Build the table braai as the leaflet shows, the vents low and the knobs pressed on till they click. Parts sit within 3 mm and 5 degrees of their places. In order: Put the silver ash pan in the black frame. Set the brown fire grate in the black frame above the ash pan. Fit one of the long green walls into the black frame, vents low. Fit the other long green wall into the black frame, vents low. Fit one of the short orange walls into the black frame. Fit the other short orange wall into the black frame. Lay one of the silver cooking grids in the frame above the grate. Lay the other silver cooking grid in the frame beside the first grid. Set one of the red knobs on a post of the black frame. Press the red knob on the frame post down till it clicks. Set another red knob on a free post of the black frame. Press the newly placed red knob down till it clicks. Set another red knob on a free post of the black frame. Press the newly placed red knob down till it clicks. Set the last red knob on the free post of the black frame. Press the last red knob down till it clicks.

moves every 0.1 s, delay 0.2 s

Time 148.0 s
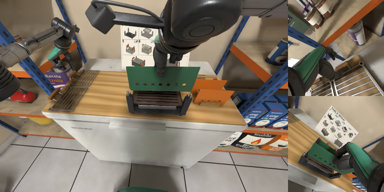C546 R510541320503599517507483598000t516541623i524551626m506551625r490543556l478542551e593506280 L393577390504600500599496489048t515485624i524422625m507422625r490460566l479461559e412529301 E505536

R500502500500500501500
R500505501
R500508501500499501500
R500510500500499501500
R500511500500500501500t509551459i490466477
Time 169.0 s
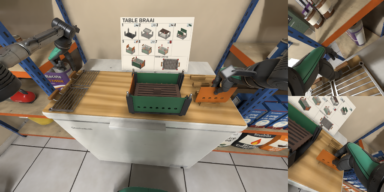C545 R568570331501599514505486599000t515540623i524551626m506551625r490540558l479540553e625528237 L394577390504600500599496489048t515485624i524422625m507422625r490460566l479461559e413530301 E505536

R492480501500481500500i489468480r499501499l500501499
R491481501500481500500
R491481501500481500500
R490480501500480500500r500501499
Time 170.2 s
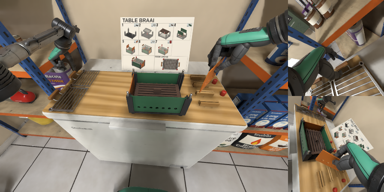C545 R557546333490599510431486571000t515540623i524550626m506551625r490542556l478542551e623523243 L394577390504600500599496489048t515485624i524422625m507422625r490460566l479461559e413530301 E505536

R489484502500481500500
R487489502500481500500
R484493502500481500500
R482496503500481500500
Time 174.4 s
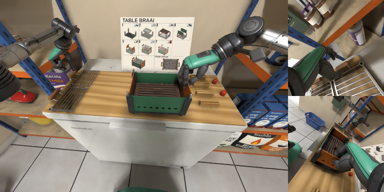C545 R539567335486599496402487512000t515540623i524550626m506551625r490543556l478542551e612529266 L394577390504600500599496489048t515485624i524422625m507422625r490460566l479461559e413530301 E505536

R500506500
hold
hold
hold
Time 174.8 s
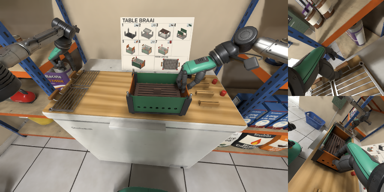C545 R539571335486599496402486512000t515540623i524550626m506551625r490543556l478542551e613532266 L393577390504600500599496489048t515485624i524422625m507422625r490460566l479461559e413530301 E505536

Rt503531484i494483492m498485490
Rt500499500i500499500m500499500
R500499499i499501500m500501500
R500498499t500499500i499502500m499501500
R501495500t500500499i500502500m500502500e500494500
R501490500t500499500i500506501m500503500
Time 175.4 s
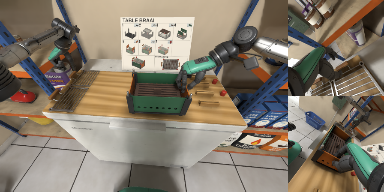C545 R539571335486599496402487512000t514537624i524551626m507553625r490543556l478542551e613532266 L394577390504600500599496489048t515485624i524422625m507422625r490460566l479461559e413530301 E505536

R500482500500503500500t500493500i500515500m500508500r500499504l501498502
R500475499500506499500t501485500i500520497m500513500r500499503l500499503
R500468499500510499500t501484500i499519497m500516500r500498507l501498506
R501465499500514499500t500491500i500510499m500511500r500499504l500499504
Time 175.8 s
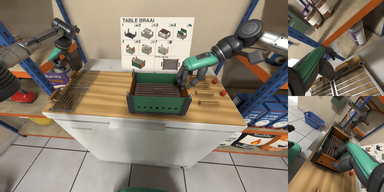C545 R539566335486599496402487515011t514533624i524559627m506559625r490542557l479541552e613529266 L393577390504600500599496489048t515485624i524422625m507422625r490460566l479461559e413530301 E505536

R504467499500517498500
R508472498500518498500r500500502l500500502
R516480497500518498500e510487481
R524488496500518498500r500500502e512492477
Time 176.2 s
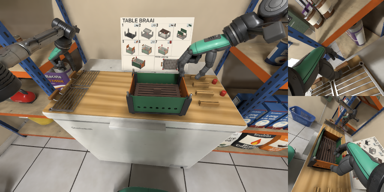C545 R540552335488599499407490536037t515521624i524573625m506572625r490541562l478540557e615524262 L394577390504600500599496489048t515485624i524422625m507422625r490460566l479461559e413530301 E505536

R531495496500519498500r500500502l500500501e513498474
R535499496500519498500
R536499496499518498500l501500501
R536499495499518498500
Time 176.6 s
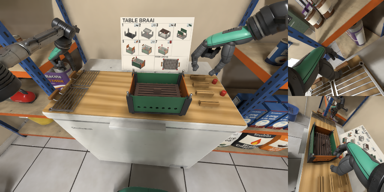C545 R551548334492600502420492560037t515521624i524573625m506572625r490541565l478539559e619521253 L394577390504600500599496489048t515485624i524422625m507422625r490460566l479461559e413530301 E505536

R536499495499519498500
R536500496499519498500
R536500496499518498500
R536499496498518498500
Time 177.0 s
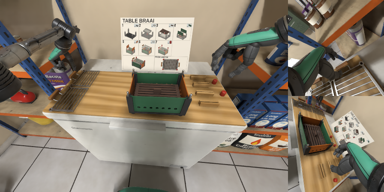C545 R567548332495600503440495580037t515521624i524573625m506572625r490541565l479539559e624523242 L394577390504600500599496489048t515485624i524422625m507422625r490460566l479461559e413530302 E505536

R536499495498519498500
R535500496499519498500
R533500496499517498500
R529500496499515498500
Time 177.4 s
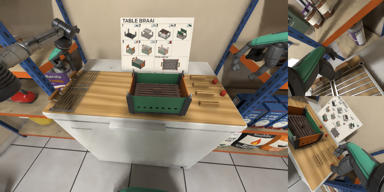C545 R582548330498600501464498593037t515521624i524573625m506572625r490541565l479539559e625525234 L394577390504600500599496489048t515485624i524422625m507422625r490460566l479461559e413530302 E505536

R521500497499511499500
R513499499499507499500
R506499500
hold
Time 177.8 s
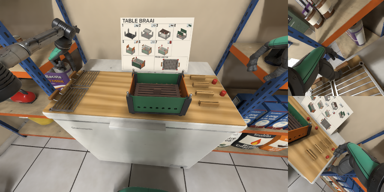C545 R593548329499600500483499599037t515521624i524573625m506572625r490541565l479539559e626526229 L394577390504600500599496489048t515485624i524422625m507422625r490460566l479461559e413530302 E505536

R500500499500500500500
hold
Lt500497500i500503500m500502500
L500504500t500495500i500505500m500505500
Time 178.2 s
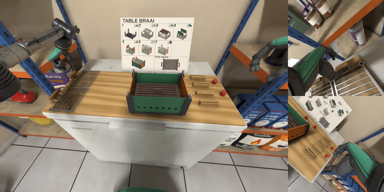C545 R595548328500600500485500599037t515521624i524573625m506572625r490541565l479539559e626526229 L394577390504600500599496489048t515485624i524422625m507422625r490460566l479461559e413530302 E505536

L500509500
L499516500t500496500i500505500m500505500
L499520499t500496500i500504500m500505500
L500517499i500504500
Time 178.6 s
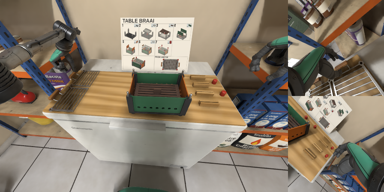C545 R594548328500600500485500599037t515521624i524573625m506572625r490541565l479539559e626526229 L394580390504600500599496489039t515481624i524426625m507427625r490460566l479461559e413531302 E505536

L500510500t500496500i500504500m500505500
R500499500 L500505500t500496500i500504500m500504500
Lt500496500i500504500m500505500
Lt500496500i500504500m500505500
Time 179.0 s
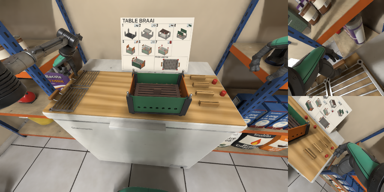C545 R594548328500600500485500599037t515521624i524573625m506572625r490541565l479539559e626526229 L393586390504600500599496489029t515476624i524432625m507432625r490460566l479461559e413534302 E505536

Lt500496500i500504500m500505500
Lt500496500i500504500m500505500
Lt500496500i500504500m500505500
Lt500496500i500504500m500505500
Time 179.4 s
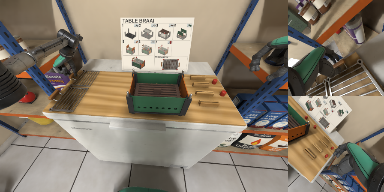C545 R594548329500600500485500599037t515521624i524573625m506572625r490541565l479539559e626526229 L393587390504600500599496489019t515472624i524437625m507438625r490460566l479461559e413534302 E505536

Lt500501500i500504500m500502500
Lt500501500i500505500m499500500
Li500505500
Lt500497500i499500500m500502500
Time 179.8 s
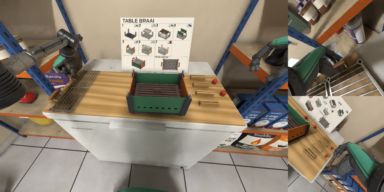C545 R594548329500600500485500599037t515521624i524573625m506572625r490541565l479539559e626526229 L393586390504600500599496489014t515471625i524441625m507441626r490460566l479461559e413534302 E505536

Lt503473490i497510495m500512494r500500499l500500499
Lt507453474i495521489m499523487r500500497l500500497
Lt510444459i494529483m497529480l501500497
L500499500r500500497
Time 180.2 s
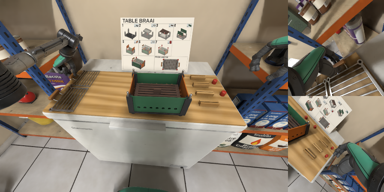C545 R594548329500600500485500599037t515521624i524573625m506572625r490541565l479539559e626526229 L393587390504600500599496489011t515468624i523443625m507443625r490460565l479461559e413534302 E505536

Lt509445460i492529483m498529480r500500497l501499497
Li493530483
Lt510446460m497530480r500500497
Lr500500497l500500498
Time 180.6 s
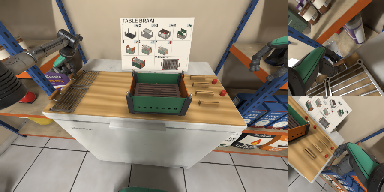C545 R594548329500600500485500599037t515521624i524573625m506572625r490541565l479539559e626526229 L393587390503600500599497489009t515467624i524443625m506443625r490460561l479460555e413534302 E505536

hold
L500498500
L500496500r500499498l500499499
L504491499500502500500
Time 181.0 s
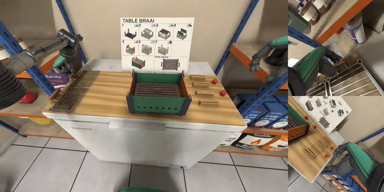C545 R594548329500600500485500599037t515521624i524573625m506572625r490541565l479539559e626526229 L393587390503600500599497489009t515467624i523443625m506443625r490460558l479460553e413534302 E505536

L509487497500505500500
L515484494500509500500r499499499l500499499
L522483491499514500500
L528483489499517499500
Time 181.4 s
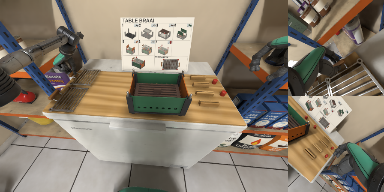C545 R594548329500600500485500599037t515521624i524573625m506572625r490541565l479539559e626526229 L396583390503600500599497484009t516467624i523443625m506444625r490459557l479459552e411533300 E505536

L531483489500519499500r500498499e480492488
L532484489500519499500e483491488
L532484489500519499500
L532484489499519499500
